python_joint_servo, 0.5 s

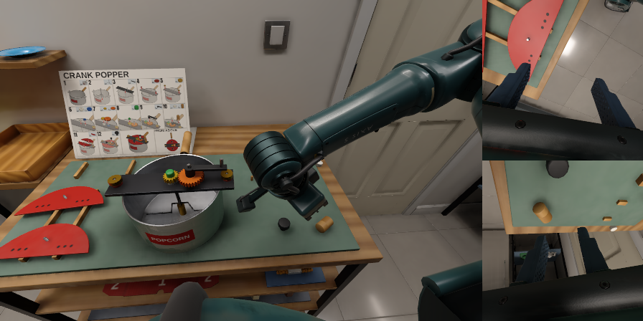R joints 113 33 -115 133 -94 102 -11, 345 -214 970, 22 -53 -82, 95 30 7, 38. L joints 138 77 -126 117 -76 95 -48, 364 360 1032, 0 -1 -100, -100 -8 0, 78. Torso joints 376. Base. Head -13 41. Camera 112 -19 1313, 74 -17 -65, -23 -97 0
right.servo_j([1.974, 0.583, -2.011, 2.328, -1.648, 1.775, -0.191])
right.gripper.move(0.038)
left.servo_j([2.410, 1.347, -2.199, 2.046, -1.327, 1.662, -0.834])
left.gripper.move(0.078)
torso.move(0.376)
base.move(0.000, 0.000, 0.000)
head.move(-0.229, 0.708)

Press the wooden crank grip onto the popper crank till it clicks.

right.servo_j([1.790, 0.526, -2.288, 2.385, -1.975, 1.802, -0.088])
left.servo_j([2.411, 1.347, -2.199, 2.046, -1.327, 1.663, -0.833])
head.move(-0.227, 0.708)
